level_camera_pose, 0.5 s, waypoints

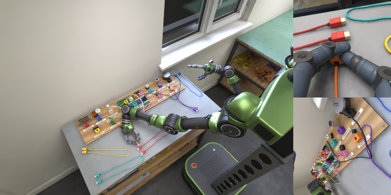R 344 969 974, -69 63 35, 64 76 -10, 126, tips 0 -75 146, 12 74 146, -12 74 146. L -95 1177 509, 52 45 -73, -86 23 -46, 0, tips 0 4 141, 12 2 142, -12 -19 148. Base. Camera 1995, -1 79 61, 100 2 0
R586742493431563535564576490126t500500500i500500500m500500500 L476794377552545427414523454000t500500500i500500500m500500500 B500500500

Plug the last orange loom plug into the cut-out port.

R586742493431563536564576490126 L480788389526566430404508473000t500487495i500506497m500528487
